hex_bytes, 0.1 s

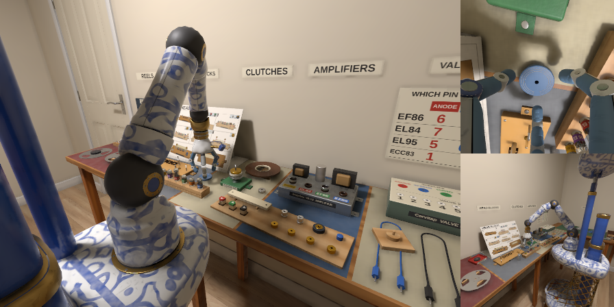R -127 402 861, 0 100 0, -81 0 -59, 69, tips 0 -42 147, 37 21 146, -37 21 147. Base. Camera 1220, -2 35 93, 100 4 0

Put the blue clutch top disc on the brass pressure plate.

7FF80284A8008008008EE8008338007CE7DF7FF8437D67FF800800800
